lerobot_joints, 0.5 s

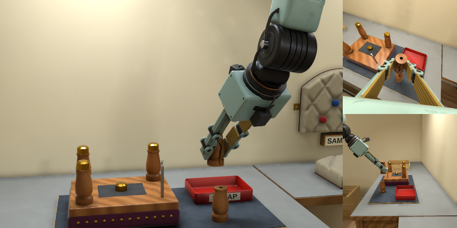R joints 19 33 136 -116 37 -13, 593 -387 994, 20 -64 -74, -96 -29 -1, 40. Torso joints 149. Base. Camera 896 626 1268, -18 -97 -18, -98 18 1
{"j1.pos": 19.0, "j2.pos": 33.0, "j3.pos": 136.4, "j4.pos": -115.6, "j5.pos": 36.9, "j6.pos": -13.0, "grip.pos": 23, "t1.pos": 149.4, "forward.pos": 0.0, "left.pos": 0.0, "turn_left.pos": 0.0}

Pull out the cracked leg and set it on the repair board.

{"j1.pos": 18.6, "j2.pos": 39.7, "j3.pos": 142.4, "j4.pos": -113.8, "j5.pos": 43.8, "j6.pos": 2.4, "grip.pos": 18, "t1.pos": 149.4, "forward.pos": 0.0, "left.pos": 0.0, "turn_left.pos": 0.0}
